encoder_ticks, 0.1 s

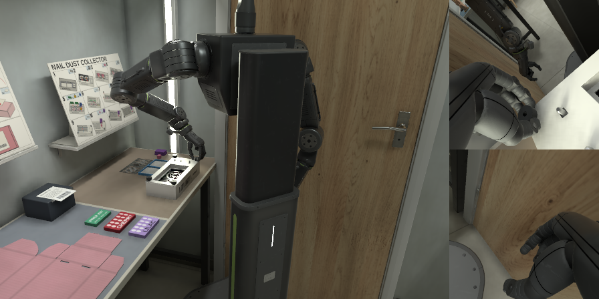R joints -19 15 -38 45 -79 -20 144, 124 -213 525, -13 22 -97, 89 -41 -22, 22, tips 12 15 104, 13 64 105, 5 37 62, -9 34 55, -18 33 49. L joints 68 26 -112 88 111 -51 -91, 355 38 835, 1 0 -100, 73 68 1, 12, tips 14 -28 103, 20 -52 105, 5 -54 106, -8 -33 49, -17 -33 44. Torso joints 829. Base. Camera -882 588 1400, 81 -46 -36, -48 -88 2
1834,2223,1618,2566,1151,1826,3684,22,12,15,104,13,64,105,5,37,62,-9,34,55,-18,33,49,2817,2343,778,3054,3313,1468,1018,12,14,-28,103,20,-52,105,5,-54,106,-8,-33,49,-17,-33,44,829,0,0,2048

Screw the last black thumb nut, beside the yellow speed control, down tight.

1834,2223,1618,2565,1150,1826,3686,22,12,15,104,12,64,105,5,36,62,-9,34,55,-18,34,49,2834,2226,762,2941,3331,1256,742,0,11,-36,101,19,-47,103,5,-45,102,-9,-34,47,-17,-34,43,829,0,0,2048
